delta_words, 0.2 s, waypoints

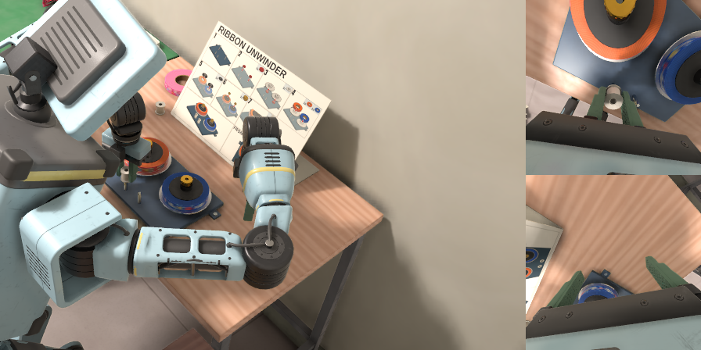R 132 1087 1050, 0 100 0, 5 0 -100, 110. L -169 1135 1134, 1 100 0, 88 -1 -47, 27. Base. Camera 2054, 11 69 72, 99 -15 0

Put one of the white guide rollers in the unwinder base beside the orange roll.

R right 0 L down 8 tipaway 0 close 27
